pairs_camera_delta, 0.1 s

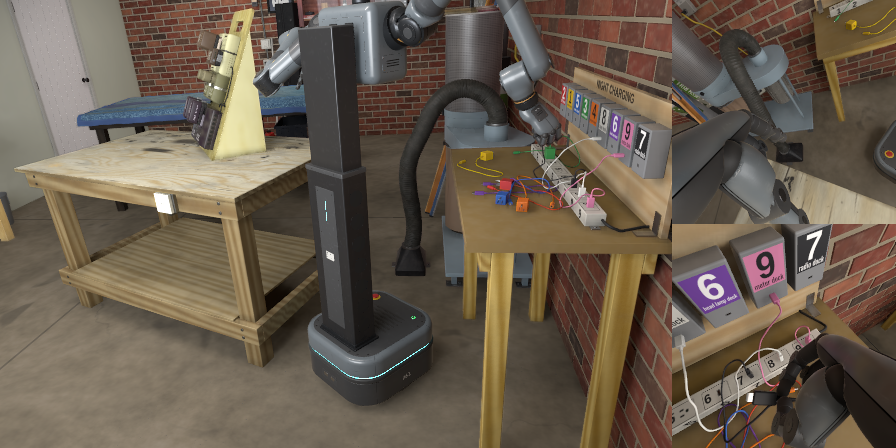R 613 -250 1413, 30 45 84, 53 65 -54, 0, tips 17 35 108, 24 50 109, 6 44 69, -13 42 61. L -114 -615 2176, -6 97 24, -94 2 -33, 71, tips 17 13 122, 29 -104 124, 6 -44 75, -13 -40 67. Base. Camera 1438, -8 -92 -39

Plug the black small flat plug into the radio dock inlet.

R: position x=+4 y=+26 z=-39 rotation rx=+1.2 ry=+13.8 rz=+7.1 grip=+1 thumb thumb_x=+1 thumb_y=+4 thumb_z=-2 index index_x=+0 index_y=-5 index_z=-3 middle middle_x=+0 middle_y=+0 middle_z=+0 ring ring_x=+0 ring_y=+0 ring_z=+0 | L: position x=+0 y=+0 z=+0 thumb thumb_x=+0 thumb_y=+0 thumb_z=+0 index index_x=+0 index_y=-2 index_z=+0 middle middle_x=+0 middle_y=+0 middle_z=+0 ring ring_x=+0 ring_y=+0 ring_z=+0 | base forward=+0 left=+0 turn_left=+0.0
